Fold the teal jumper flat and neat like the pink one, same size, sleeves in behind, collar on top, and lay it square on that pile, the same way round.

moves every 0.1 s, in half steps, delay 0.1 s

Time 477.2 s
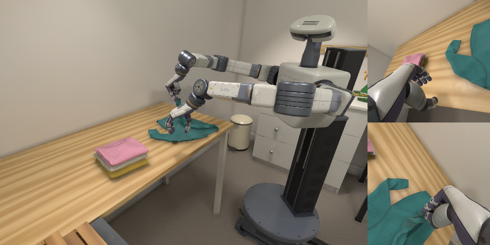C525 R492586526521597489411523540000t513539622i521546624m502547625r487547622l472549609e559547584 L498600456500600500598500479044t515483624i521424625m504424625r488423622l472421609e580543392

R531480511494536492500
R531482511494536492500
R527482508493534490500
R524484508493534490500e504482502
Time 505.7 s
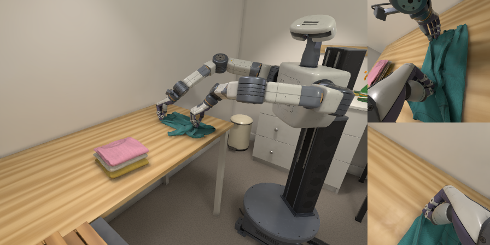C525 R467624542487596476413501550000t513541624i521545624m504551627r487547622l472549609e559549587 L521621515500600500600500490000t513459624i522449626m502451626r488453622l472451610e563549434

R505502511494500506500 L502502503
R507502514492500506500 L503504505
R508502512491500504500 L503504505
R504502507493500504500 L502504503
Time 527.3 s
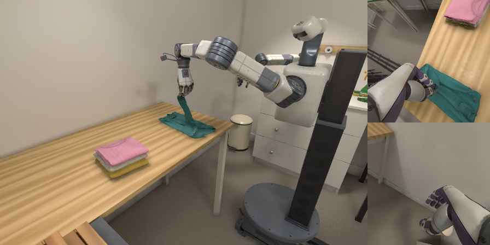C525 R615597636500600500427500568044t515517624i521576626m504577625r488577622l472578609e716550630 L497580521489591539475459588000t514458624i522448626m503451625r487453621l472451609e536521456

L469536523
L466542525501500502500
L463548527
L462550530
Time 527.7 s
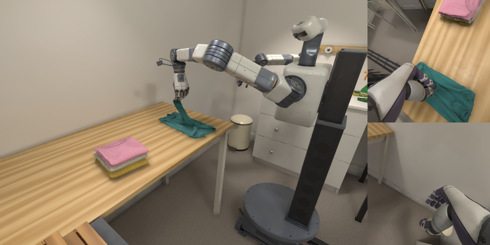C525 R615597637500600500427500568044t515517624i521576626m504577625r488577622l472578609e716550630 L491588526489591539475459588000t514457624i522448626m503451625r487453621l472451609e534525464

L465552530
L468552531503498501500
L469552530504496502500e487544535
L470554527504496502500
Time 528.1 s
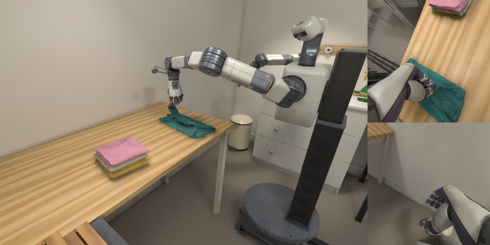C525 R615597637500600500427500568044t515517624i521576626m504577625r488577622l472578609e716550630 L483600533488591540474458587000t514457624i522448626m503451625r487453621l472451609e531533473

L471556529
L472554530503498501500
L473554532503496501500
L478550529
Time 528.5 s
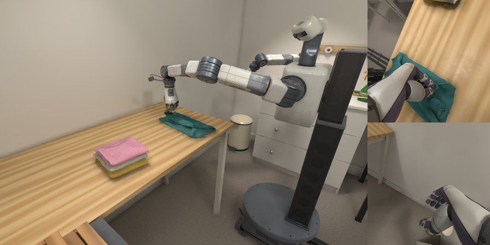C525 R615597637500600500427500568044t515517624i521576626m504577625r488577622l472578609e716550630 L477611539487590542473456586000t514457624i522448626m503451625r487453621l472451609e530544483

L482544527
L487536523500498500500
L492528517
L496514508
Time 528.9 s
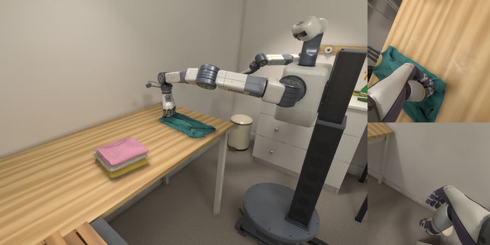C525 R615597637500600500427500568044t515517624i521576626m504577625r488577622l472578609e716550630 L473621545487590542471456585000t514457624i522448626m503451625r487453621l472451609e531552492

L497504502
hold
hold
L502504496499498503500
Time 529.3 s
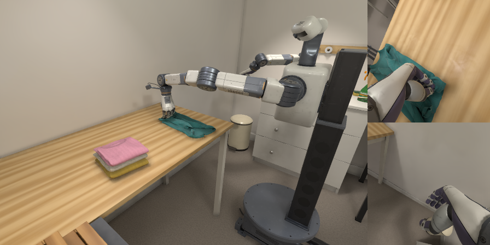C525 R615597636500600500427500568044t515517624i521576626m504577625r488577622l472578609e716550630 L473622545486590542471456585000t514457624i522448626m503451625r487453621l472451609e531553493

L503506493
hold
L502502499
hold
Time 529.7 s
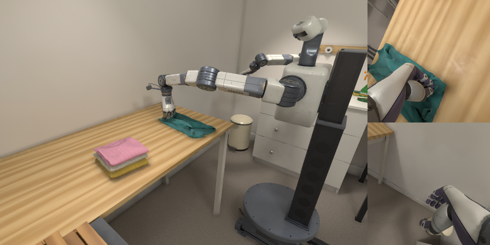C525 R615597636500600500427500568044t515517624i521576626m504577625r488577622l472578609e716550630 L473623545485590541471456585000t514457624i522448626m503451625r487453621l472451609e531552491

L500500500
hold
Li497523489r500499500
Lt504477489i498514494m501503497r500495501l499495501
Lt502499498i499498499m501491500r500490501l499489501
Lt501515500i499487500m501487500r499482501l499482501
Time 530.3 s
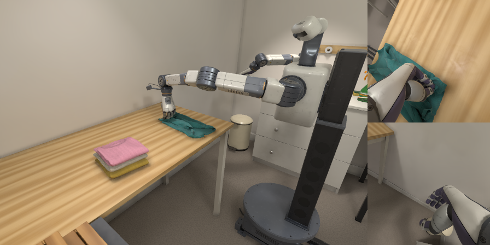C525 R615597637500600500427500568044t515517624i521576626m504577625r488577622l472578609e716550630 L473623545485590541471456585000t514457624i523447626m503450625r487450622l472448610e531552491

Lt501518500i499485499m501487499r500485500l500488500
Lt501517501i499486499m500488500r500490499l501495499
Lt500507501i500494500m500493501r501495499l501495499
Lt500501501i500499500m500497501
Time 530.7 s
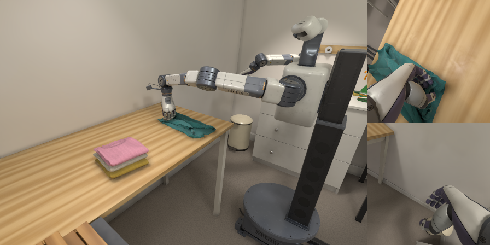C525 R615597637500600500427500568044t515517624i521576626m504577625r488577622l472578609e716550630 L473623545485590541471456585026t515474624i521432625m504434625r487434621l472435610e531552491

Lt500499500
hold
hold
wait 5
L498482501499504498500
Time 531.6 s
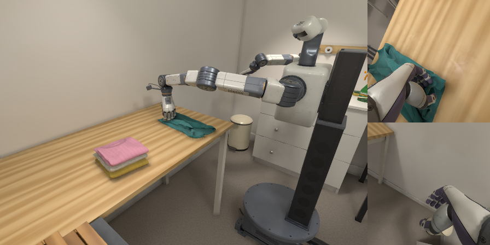C525 R615597637500600500427500568044t515517624i521576626m504577625r488577622l472578609e716550630 L473623545485590541471456585027t515474624i521433625m504432625r488432621l472430609e531552491

L498462501499510498500
L497448502500516500500
L497450499500522500500
L496458498499528498500e505476497
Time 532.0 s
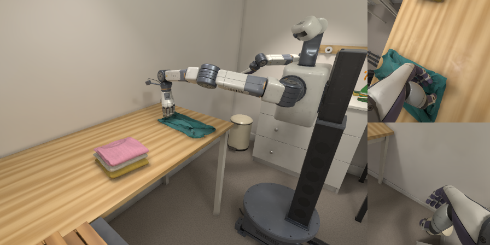C525 R615597637500600500427500568044t515517624i521576626m504577625r488577622l472578609e716550630 L473613545490590542481457588027t515474624i521433625m504432625r488432621l472430609e531548491

L497470495499534498500e503476493
L500476493500536500500
L501480490498538501500
L501482487498538501500
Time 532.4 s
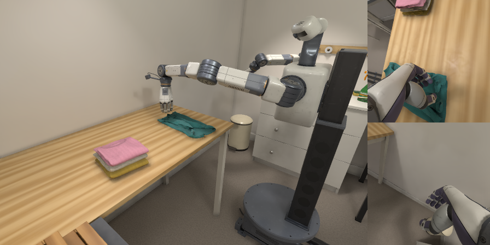C525 R615597637500600500427500568044t515517624i521576626m504577625r488577622l472578609e716550630 L473607543502591542505458590027t515474624i521433625m504432625r488432621l472430609e531543488

L500484486498536501500e492496469
L499486484500536500500e492496467
L499488484499538498500
L497488485497538499500
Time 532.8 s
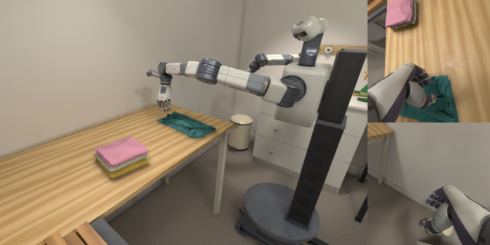C525 R615597636500600500427500568044t515517624i521576626m504577625r488577622l472578609e716550630 L473604540514591539530458586027t515474624i521433625m504432625r488432621l472430609e530541481

L498490487498536501500
L497492488498536501500
L496490486498538501500
L494490487498538504500
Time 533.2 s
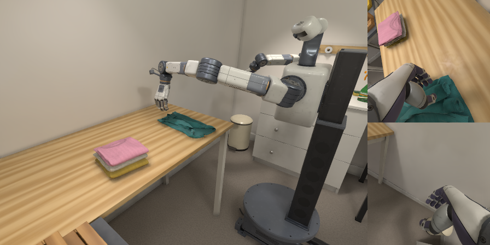C525 R615597637500600500427500568044t515517624i521576626m504577625r488577622l472578609e716550630 L473602537523592533553460575027t515474624i521433625m504432625r488432621l472430609e529540477

L494490487497536507500
L493490486497536507500e501486476
L490492485497536507500e501484480
L489492483497536507500e501490476
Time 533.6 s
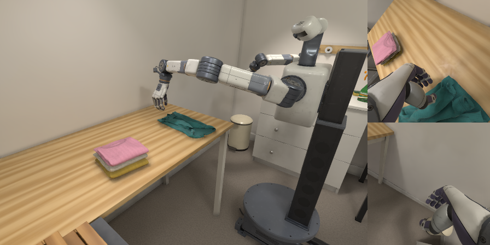C525 R615597637500600500427500568044t515517624i521576626m504577625r488577622l472578609e716550630 L471600533527593524573464558027t515474624i521433625m504432625r488432621l472430609e529537471

L489492483496536505500
L488492482494536506500
L488494482496536508500
L486494483497536507500
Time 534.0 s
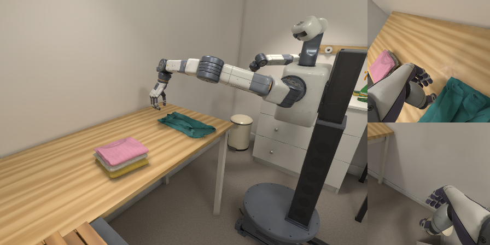C525 R615597637500600500427500568044t515517624i521576626m504577625r488577622l472578609e716550630 L469599529527595513588470537027t515474624i521433625m504432625r488432621l472430609e529537466

L486494483497536507500
L486494483497536507500
L485496481497538507500
L484496479500536507500
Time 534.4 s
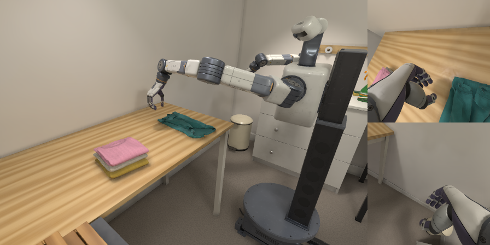C525 R615597637500600500427500568044t515517624i521576626m504577625r488577622l472578609e716550630 L466598525525597503596475512027t515474624i521433625m504432625r488432621l472430609e529538460

L481496479502534511500e503498465
L481496479503534512500
L480496477503536512500
L478498478503536512500
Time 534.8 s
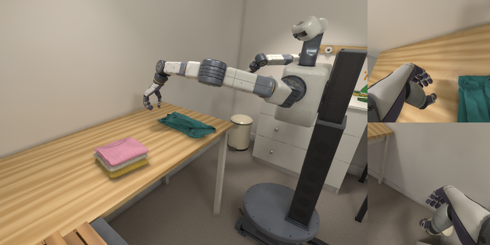C525 R615597637500600500427500568044t515517624i521576626m504577625r488577622l472578609e716550630 L461597520517599499597483485027t515474624i521433625m504432625r488432621l472430609e530538452

L475500476504534514500
L475498476504534514500
L473498474503534512500
L475498476504532509500
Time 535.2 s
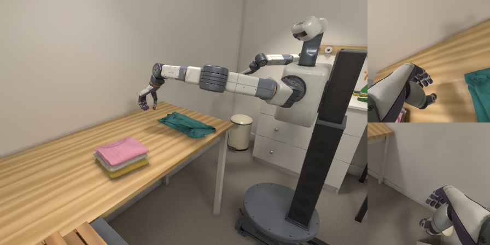C525 R615597636500600500427500568044t515517624i521576626m504577625r488577622l472578609e716550630 L455596515507600498591493460027t515474624i521433625m504432625r488432621l472430609e530542444

L476500478504528509500
L482500483504522509500
L487500487502516506500
L493498493501510504500
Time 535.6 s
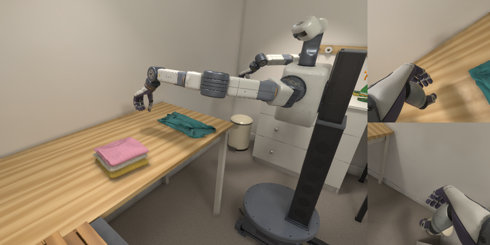C525 R615597636500600500427500568044t515517624i521576626m504577625r488577622l472578609e716550630 L451596511501600500583499445027t515474624i521433625m504432625r488432621l472430609e531546441

L496500498
L500500500500500500500
L500500500
Li500499500
